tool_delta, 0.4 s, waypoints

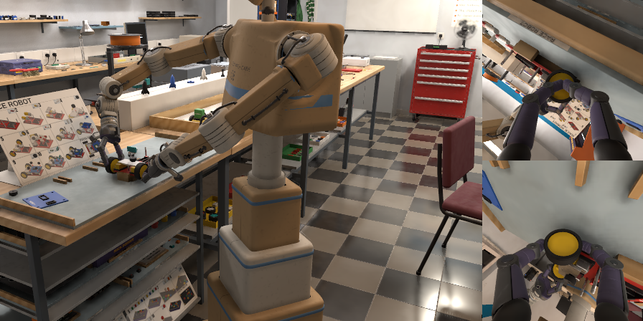R -450 537 1540, 19 77 -61, 42 50 76, 52, tips 0 -34 145, 0 35 146. L -314 539 1462, -53 51 68, -38 57 -72, 0, tips 0 6 144, 0 -3 145. Base. Camera 588, 0 32 95, 100 -2 0

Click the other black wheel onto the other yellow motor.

R503500497500500500485t500537485i500448474 L505500493500500500501t500469480i500542465 B500500500
